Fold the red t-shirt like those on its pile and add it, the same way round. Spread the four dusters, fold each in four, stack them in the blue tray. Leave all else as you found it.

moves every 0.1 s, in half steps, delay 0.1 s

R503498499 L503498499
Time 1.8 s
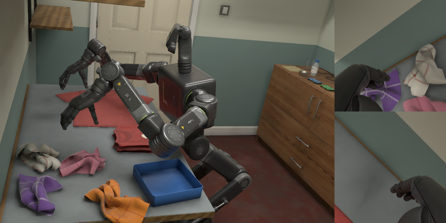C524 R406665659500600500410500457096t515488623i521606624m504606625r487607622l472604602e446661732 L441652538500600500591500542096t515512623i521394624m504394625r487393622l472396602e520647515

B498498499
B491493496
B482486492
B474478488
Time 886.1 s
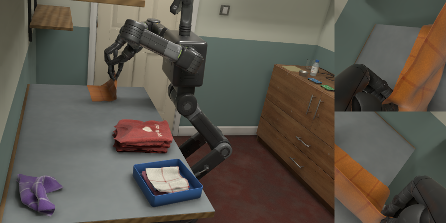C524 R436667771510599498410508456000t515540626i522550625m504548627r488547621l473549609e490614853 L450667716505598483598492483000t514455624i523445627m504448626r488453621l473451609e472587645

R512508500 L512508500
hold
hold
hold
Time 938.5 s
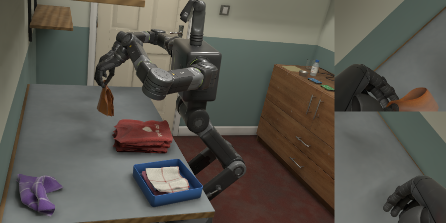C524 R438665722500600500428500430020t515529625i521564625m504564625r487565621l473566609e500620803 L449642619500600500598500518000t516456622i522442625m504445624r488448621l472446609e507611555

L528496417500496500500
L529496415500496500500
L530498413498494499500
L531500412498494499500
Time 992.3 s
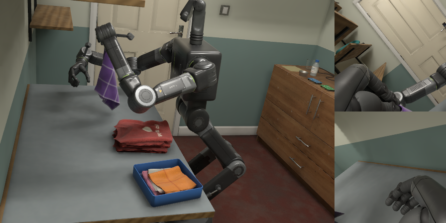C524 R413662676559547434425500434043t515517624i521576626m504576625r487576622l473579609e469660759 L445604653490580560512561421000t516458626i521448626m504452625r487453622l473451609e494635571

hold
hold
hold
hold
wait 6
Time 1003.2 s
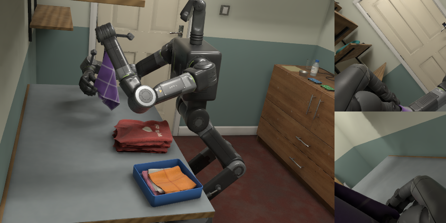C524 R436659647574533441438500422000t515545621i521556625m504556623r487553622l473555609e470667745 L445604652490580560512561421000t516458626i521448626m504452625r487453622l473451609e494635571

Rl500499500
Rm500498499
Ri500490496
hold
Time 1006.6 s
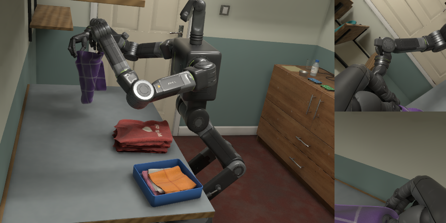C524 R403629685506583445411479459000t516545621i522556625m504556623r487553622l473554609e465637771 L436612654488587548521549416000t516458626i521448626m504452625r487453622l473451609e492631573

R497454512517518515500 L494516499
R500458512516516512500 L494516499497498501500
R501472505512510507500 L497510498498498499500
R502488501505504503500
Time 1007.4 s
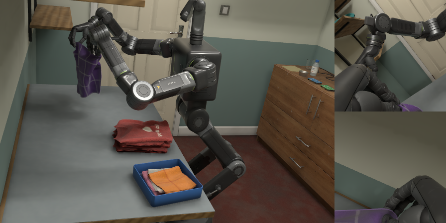C524 R401621689491589456409475467000t516545621i522556625m504556623r487553622l473554609e463631770 L434616654488588545523547415000t516458626i521448626m504452625r487453622l473451609e492632573

R504498498
R505498496
hold
hold
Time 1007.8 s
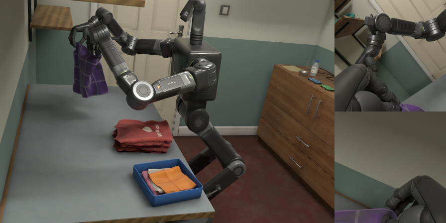C524 R401621688491589456409475467000t516545621i522556625m504556623r487553622l473554609e463631770 L434616654488588545523547415000t516458626i521448626m504452625r487453622l473451609e492632573

hold
hold
hold
hold
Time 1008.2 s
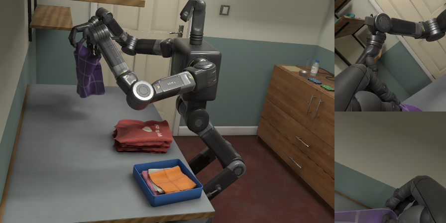C524 R401621688491589456409475467000t516545621i522556625m504556623r487553622l473554609e463631770 L434616654488588545523547415000t516458626i521448626m504452625r487453622l473451609e492632573

hold
hold
hold
hold
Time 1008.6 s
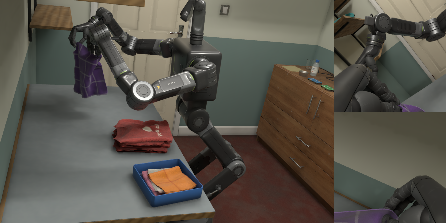C524 R401621688491589456409475467000t516545621i522556625m504556623r487553622l473554609e463631770 L434616654488588545523547415000t516458626i521448626m504452625r487453622l473451609e492632573

hold
hold
hold
hold
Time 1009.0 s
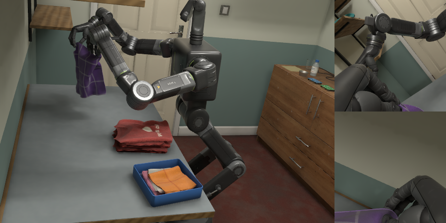C524 R401621688491589456409475467000t516545621i522556625m504556623r487553622l473554609e463631770 L434616654488588545523547415000t516458626i521448626m504452625r487453622l473451609e492632573

hold
hold
hold
hold
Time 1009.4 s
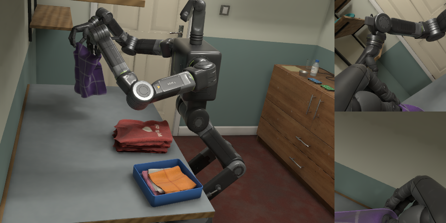C524 R401621688491589456409475467000t516545621i522556625m504556623r487553622l473554609e463631770 L434616654488588545523547415000t516458626i521448626m504452625r487453622l473451609e492632573

hold
hold
hold
hold
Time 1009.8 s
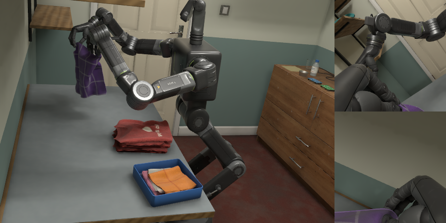C524 R401621688491589456409475467000t516545621i522556625m504556623r487553622l473554609e463631770 L434616654488588545523547415000t516458626i521448626m504452625r487453622l473451609e492632573

hold
hold
hold
hold
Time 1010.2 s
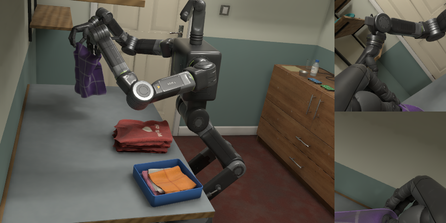C524 R401621688491589456409475467000t516545621i522556625m504556623r487553622l473554609e463631770 L434616654488588545523547415000t516458626i521448626m504452625r487453622l473451609e492632573

R503482502507506504500 L500506500497500501500
R502466504515514509500 L496516500
R506458501518518513500 L494520499497498501500
R510458499518520513500 L494522499497498501500
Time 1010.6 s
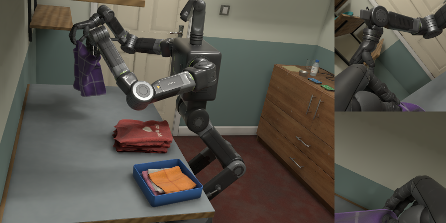C524 R401616689484592464408473472000t516545621i522556625m504556623r487553622l473554609e461627768 L433619654488589544524546414000t516458626i521448626m504452625r487453622l473451609e492633574

R511462497519518511500 L494522499496498500500
R513464494520518509500 L493522500497498498500
R515466490520518509500 L493524500497498498500
R518468490519518511500 L495524501496498500500
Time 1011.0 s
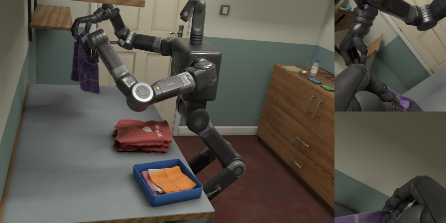C524 R403609689473594479407469480000t516545621i522557625m504556623r487553622l473554609e457620763 L431624654488590542525543414000t516458626i521448626m504452625r487453622l473451609e492634574

R519472488517518510500 L496524500
R521476484518518508500 L496524500497498501500
R522478483518518506500 L494526499497496498500
R520480482518516506500 L494524499
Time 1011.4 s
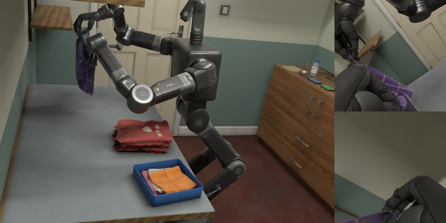C524 R406605687466594495407466488000t516545621i522556625m504556623r487553622l473554609e454613756 L429629654488591539527541413000t516458626i521448626m504452625r487453622l473451609e492636575

R521482480517516507500 L495524501498498499500
R521484480517516507500e494454466 L495524501497498501500i498517493
R524486479515516506500e498446471 L495526501496498500500t501480493i499512496m500503498r500497500l499497501
R524488479516516505500e500446472 L496524500t500489496i499507498m500501499r500498500
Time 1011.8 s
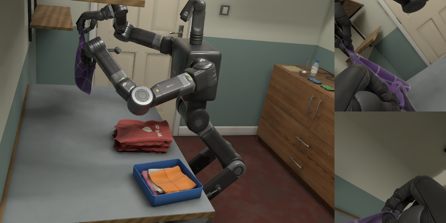C524 R409602684462592510408462495000t516545621i522556625m504556623r487553622l473554609e453604749 L428635654488592537528539413000t517458626i523448626m504451626r487452622l473451609e492638575

R522492478514514504500e500452468 L497524501t498503498i498497499m500493499r500493499l500491500
R519494479514514504500e503452467 L497522501498498499500t498499499i498502499m500499500r500499500l500499500
R521494480512512503500e508444470 L496520502t499502498i498499498m500494500r500494500l500495500
R519496483511512502500e514440480 L496520502498498499500t500507498i499494498m501489501r500491500l501493500
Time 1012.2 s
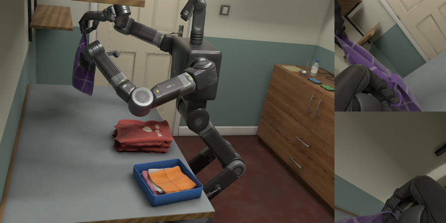C524 R413601680461590521408460499000t516545621i522557625m504556623r487553622l473554609e453597744 L427639654488592536529538412000t515461625i521445626m504448625r487448622l472446609e493639575

R512494491506508501500e513454487 L497510501t500512497i499487498m501483500r501492499l500491500
Lt500513498i500488498m501484500r500491500
Rm500498500 Lt500506500i500495500m500495500r500494500l500494500
Lt500500501i501501501m499502500
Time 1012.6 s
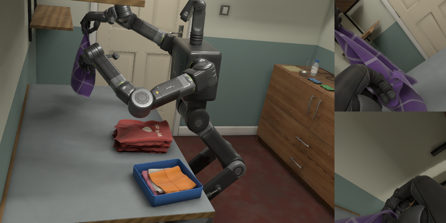C524 R415600678462588527409460502000t516545621i522557625m504556623r487553622l473554609e455588741 L426641654488593536530538412026t515473623i520433624m505431625r488437621l472436609e493641576

Lt500498502
Rm500498499 Lm500503500
hold
R502496504 L503496502
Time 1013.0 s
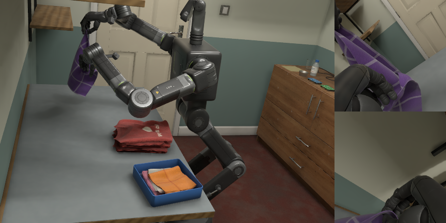C524 R415600679462588527408460502000t516545621i522557625m504555624r487553622l473554609e455588741 L426641655488593536530538412021t515471625i521436625m504435625r487435621l473433609e493641576

hold
hold
hold
hold
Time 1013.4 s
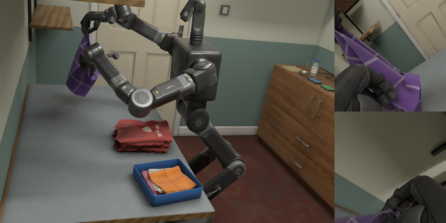C524 R415600679462588526408460502000t516545621i522557625m504555624r487553622l473554609e455588742 L426641655488593536530538412021t515471625i521436625m504436625r487435621l473433609e493641576

hold
hold
hold
hold
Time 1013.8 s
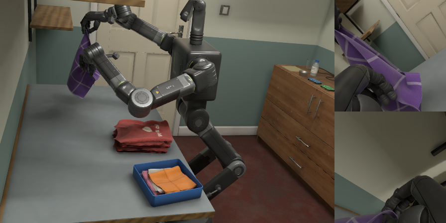C524 R414600679462588527408460502000t516545621i522557625m504555624r487553622l473554609e455588742 L426641655488593536530538412021t515471625i521436625m504436625r487435621l473433609e493641576

hold
hold
hold
hold
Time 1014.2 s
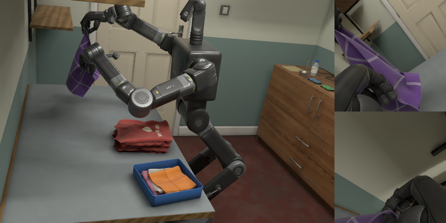C524 R414600679462588527408460502000t516545621i522557625m504555624r487553622l473554609e455588742 L426641655488593536530538412021t515471625i521436625m504436625r487435621l473433609e493641576

hold
hold
hold
hold
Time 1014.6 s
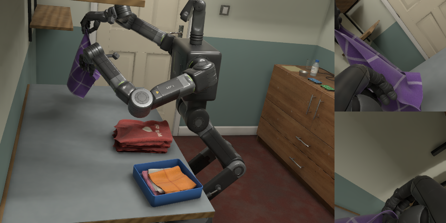C524 R414600679462588527408460502000t516545621i522557625m504555624r487553622l473554609e455588742 L426641655488593536530538412021t515471625i521436625m504436625r487435621l473433609e493641576

hold
hold
hold
hold
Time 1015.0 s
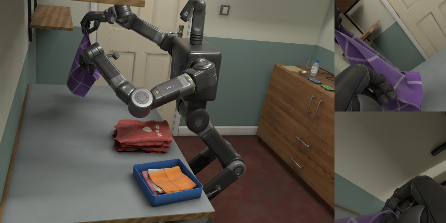C524 R414600679462588527408460502000t516545621i522557625m504555624r487553622l473554609e455588742 L426641655488593536530538412021t515471625i521436625m504436625r487435621l473433609e493641576

hold
hold
hold
hold
